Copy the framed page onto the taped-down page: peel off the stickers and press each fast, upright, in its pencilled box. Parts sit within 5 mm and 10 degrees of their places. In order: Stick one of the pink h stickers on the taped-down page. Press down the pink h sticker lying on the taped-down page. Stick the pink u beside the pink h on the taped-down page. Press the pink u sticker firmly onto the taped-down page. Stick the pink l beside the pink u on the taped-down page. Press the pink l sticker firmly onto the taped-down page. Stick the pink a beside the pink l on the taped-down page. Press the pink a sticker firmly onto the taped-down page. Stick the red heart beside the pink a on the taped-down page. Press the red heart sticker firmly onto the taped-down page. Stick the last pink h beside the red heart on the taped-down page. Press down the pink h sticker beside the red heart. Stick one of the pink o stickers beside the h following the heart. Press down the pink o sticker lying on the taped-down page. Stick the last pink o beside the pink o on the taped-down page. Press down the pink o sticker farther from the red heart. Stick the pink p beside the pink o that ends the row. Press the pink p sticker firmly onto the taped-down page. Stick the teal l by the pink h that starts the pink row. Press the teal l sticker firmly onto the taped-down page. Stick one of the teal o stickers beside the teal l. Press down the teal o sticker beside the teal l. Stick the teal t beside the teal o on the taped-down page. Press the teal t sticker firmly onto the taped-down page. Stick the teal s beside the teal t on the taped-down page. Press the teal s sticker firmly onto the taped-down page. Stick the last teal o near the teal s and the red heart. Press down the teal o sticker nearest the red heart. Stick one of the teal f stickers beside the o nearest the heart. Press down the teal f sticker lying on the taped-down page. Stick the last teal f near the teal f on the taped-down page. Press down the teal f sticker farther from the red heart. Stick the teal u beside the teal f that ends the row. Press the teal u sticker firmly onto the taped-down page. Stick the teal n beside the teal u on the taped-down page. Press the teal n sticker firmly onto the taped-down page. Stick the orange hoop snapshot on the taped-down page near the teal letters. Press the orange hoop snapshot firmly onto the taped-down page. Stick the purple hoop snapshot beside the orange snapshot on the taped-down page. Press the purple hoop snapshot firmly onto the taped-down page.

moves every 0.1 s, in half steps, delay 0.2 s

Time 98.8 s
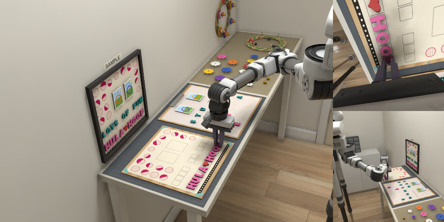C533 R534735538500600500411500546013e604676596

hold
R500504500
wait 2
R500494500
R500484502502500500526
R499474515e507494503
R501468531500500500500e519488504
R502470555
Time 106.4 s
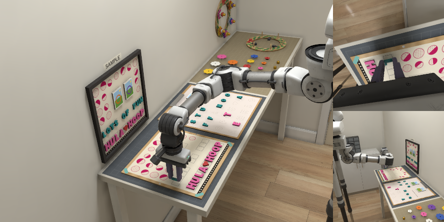C533 R490732488500600500412500547024e543674561

R500510502
R500506502
R500506502500498500500
R500508500
R500508500500500500510
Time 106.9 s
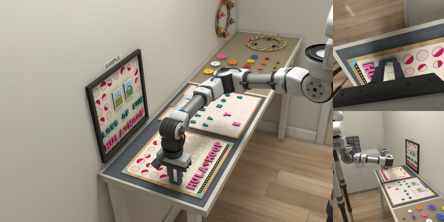C533 R490735487500600500412500547024e543676561

R500508500500500500509
hold
hold
R500504500
hold
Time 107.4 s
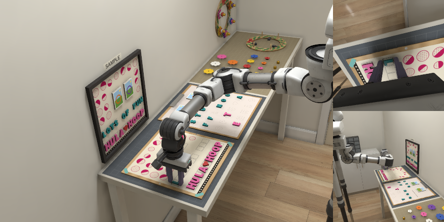C533 R490736488500600500411500546034e543676561

hold
R500490500
R500482500
hold
R500498500
R500504500
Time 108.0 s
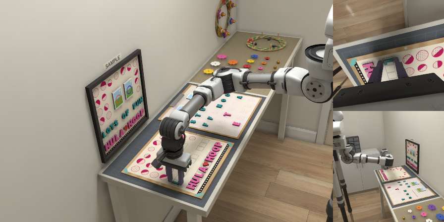C533 R490734488500600500411500546033e543676561

R500502500500500500480
hold
R500500500
hold
hold
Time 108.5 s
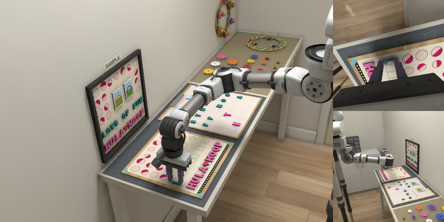C533 R490734487500600500411500546024e543675561

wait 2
R500502500
R500504500
R500504500
R500504500
hold
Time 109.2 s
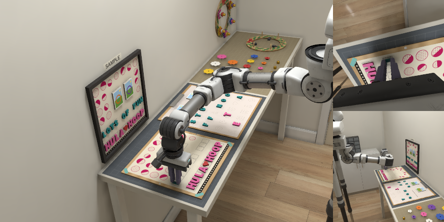C533 R490735487500600500411500546013e543676561

R500506500
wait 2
R500496500
R500486502500500500525
R505474513
R513466528
R522470552
R532478575
R540488591e567500567
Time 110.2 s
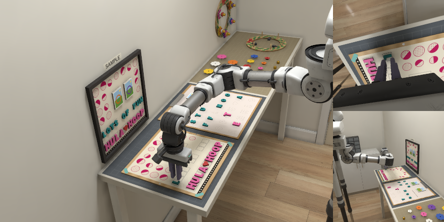C533 R492730490500600500411500546013e545673564

R544494601e580504570
R547500604e585500566
R547500606e588498560
R545500605
R545500605
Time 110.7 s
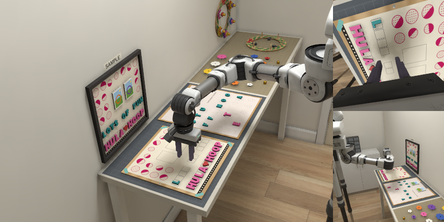C533 R502727513499600500411500546038e562672581

R547502604
R547500604
R545500605e595494529
R545500607e593498521
R545500607e590496516
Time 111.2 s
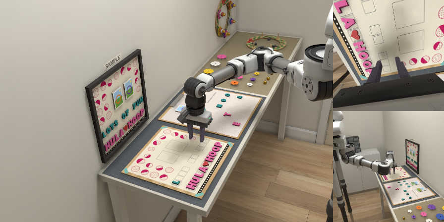C533 R513727540499600500411500546038e587671593

R545500607e585490511
R547500604e579490506
R547500604e577490503
R547500604e572490500
R545500605e563488498
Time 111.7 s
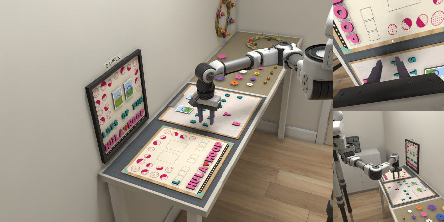C533 R525727568500600500411500546038e611669597

R545500605e556492495
R547500606e552490494
R547500606e546492494
R547500604e536494494
R543502597e526494496
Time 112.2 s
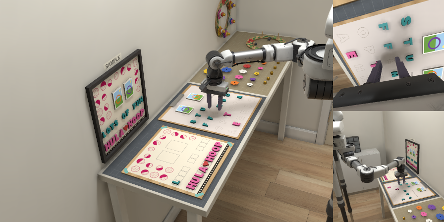C533 R537727595499600499411500546038e628667597

R539506588e519500495
R528506567
R519506547
R511506522501500498500
R504502507
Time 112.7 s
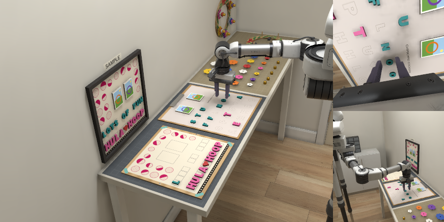C533 R547728619499600499411500546038e635666595

hold
hold
R500514500
R502530500
R501534498
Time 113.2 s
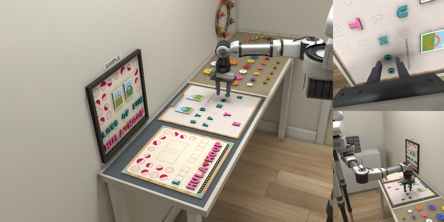C533 R548729622500600500411500546038e635666595

R500526498
R500516500
R500510500
hold
R500502500
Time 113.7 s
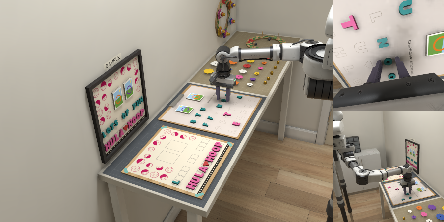C533 R548735621500600500411500546038e634669595

R500500500500500500483
hold
hold
hold
R499498502
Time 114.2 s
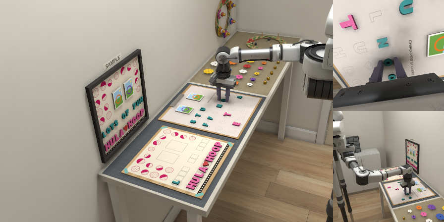C533 R548736621501600500411500546025e634669595

R500490500
R500478498500500500496
R495470487
R487466472
R475470446
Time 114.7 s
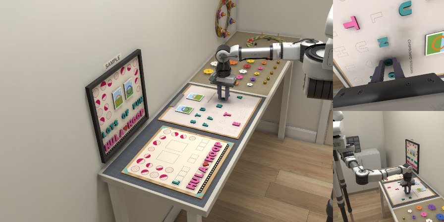C533 R548733621500600500411500546024e635668595

R466478424
R457490405e479504505
R453496396e466512506
R452500390
R452500390
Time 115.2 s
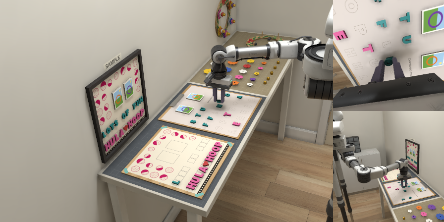C533 R540727603500600500411500546024e632666596

R452500390
R450500392
R452502392499500502500e430514500
R452502390e425518497
R452500390e416514493
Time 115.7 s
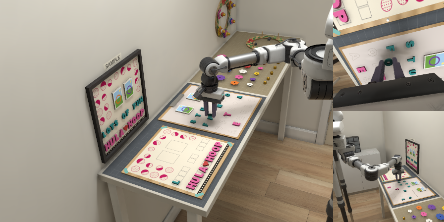C533 R528727575501600500411500546024e617667598

R452500392500500500500e409512488
R452500392
R452500392
R452500390
R452500390
